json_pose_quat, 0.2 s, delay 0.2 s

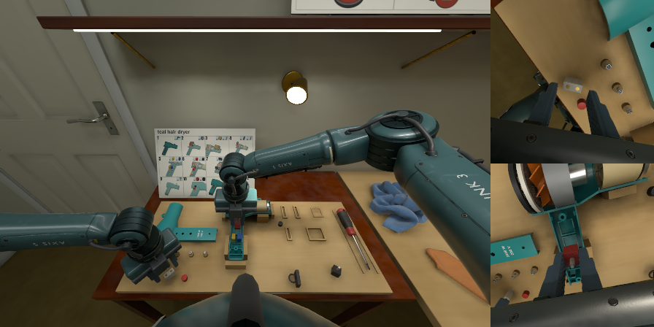R 406 25 837, 0 0 -100, 0 -100 0, 19. L 289 217 789, 0 0 -100, 73 -69 0, 40. Base. Head 0 38. Camera 116 1 1289, 79 0 -61, 0 -100 0
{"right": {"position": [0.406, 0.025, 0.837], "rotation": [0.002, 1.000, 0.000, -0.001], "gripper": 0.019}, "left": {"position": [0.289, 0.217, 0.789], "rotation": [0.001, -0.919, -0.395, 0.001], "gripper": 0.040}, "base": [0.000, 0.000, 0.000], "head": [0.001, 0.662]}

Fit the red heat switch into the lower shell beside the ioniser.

{"right": {"position": [0.407, 0.029, 0.823], "rotation": [0.000, 1.000, -0.001, 0.000], "gripper": 0.000}}
